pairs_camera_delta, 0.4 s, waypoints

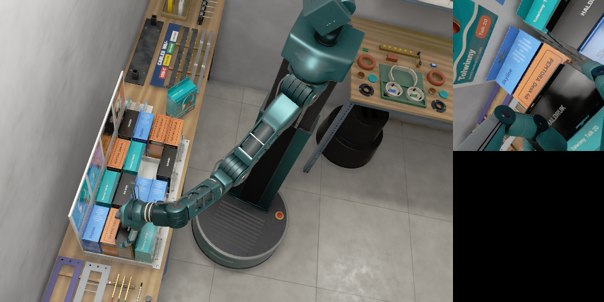R -349 228 1420, -65 31 70, 74 46 49, 107, tips 0 28 102, 68 39 152, -68 39 152. Base. Camera 1594, 15 -50 -85

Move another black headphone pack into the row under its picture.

position x=+26 y=-83 z=-129 rotation rx=+0.0 ry=+0.1 rz=+0.0 grip=-16 thumb thumb_x=+0 thumb_y=+0 thumb_z=-1 index index_x=-8 index_y=-4 index_z=+2 middle middle_x=+9 middle_y=-5 middle_z=+2 | base forward=+0 left=+0 turn_left=+0.0
